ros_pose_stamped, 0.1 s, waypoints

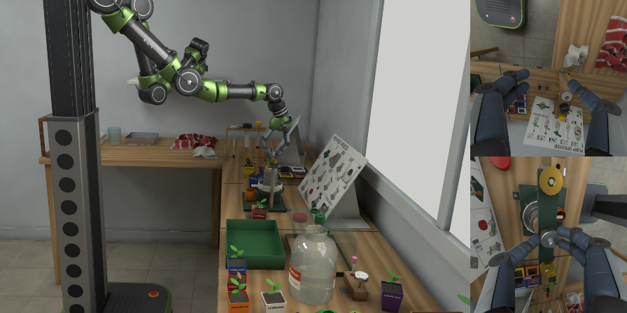R 672 -8 1030, -21 -3 -98, -97 -14 22, 25, tips 0 -21 145, 12 21 146, -12 21 146. L 335 542 1195, 0 0 -100, -3 100 0, 60, tips 0 39 145, 12 -38 147, -12 -38 146. Base. Camera 490 -1621 1451, 2 96 -27, 100 -1 3
right_pose: {position: {x: 0.6723, y: -0.0082, z: 1.0300}, orientation: {x: 0.752, y: -0.650, z: -0.071, w: 0.083}}
right_gripper: {position: 0.0248}
right_thumb: {thumb_x: 0.0000, thumb_y: -0.0206, thumb_z: 0.1454}
right_index: {index_x: 0.0115, index_y: 0.0213, index_z: 0.1462}
right_middle: {middle_x: -0.0115, middle_y: 0.0213, middle_z: 0.1462}
left_pose: {position: {x: 0.3353, y: 0.5417, z: 1.1948}, orientation: {x: -0.015, y: 1.000, z: 0.000, w: 0.002}}
left_gripper: {position: 0.0601}
left_thumb: {thumb_x: 0.0000, thumb_y: 0.0394, thumb_z: 0.1455}
left_index: {index_x: 0.0115, index_y: -0.0375, index_z: 0.1468}
left_middle: {middle_x: -0.0115, middle_y: -0.0380, middle_z: 0.1463}
base: {forward: 0.0000, left: 0.0000, turn_left: 0.000}

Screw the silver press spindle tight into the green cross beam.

right_pose: {position: {x: 0.6717, y: -0.0090, z: 1.0302}, orientation: {x: 0.699, y: -0.707, z: -0.078, w: 0.078}}
right_gripper: {position: 0.0218}
right_thumb: {thumb_x: 0.0000, thumb_y: -0.0153, thumb_z: 0.1434}
right_index: {index_x: 0.0115, index_y: 0.0188, index_z: 0.1452}
right_middle: {middle_x: -0.0115, middle_y: 0.0184, middle_z: 0.1453}
left_pose: {position: {x: 0.3351, y: 0.5413, z: 1.1947}, orientation: {x: -0.013, y: 1.000, z: -0.001, w: 0.002}}
left_gripper: {position: 0.0605}
left_index: {index_x: 0.0115, index_y: -0.0378, index_z: 0.1464}
left_middle: {middle_x: -0.0115, middle_y: -0.0387, middle_z: 0.1462}
base: {forward: 0.0001, left: -0.0004, turn_left: 0.000}
